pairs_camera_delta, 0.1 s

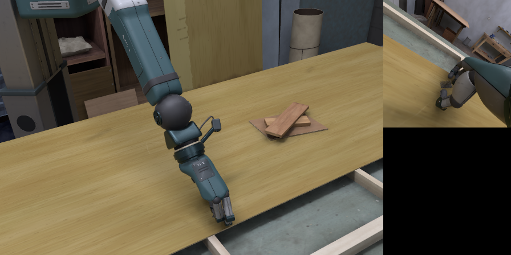R 59 184 807, 20 82 53, 38 44 -82, 23, tips 17 20 106, 17 72 108, 6 43 75. Camera 602, -4 -86 -51

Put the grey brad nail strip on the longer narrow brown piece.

position x=+0 y=+1 z=+1 rotation rx=-0.1 ry=+0.0 rz=+0.0 grip=-5 thumb thumb_x=+1 thumb_y=+3 thumb_z=+0 index index_x=+0 index_y=-5 index_z=-1 middle middle_x=+0 middle_y=+0 middle_z=-1
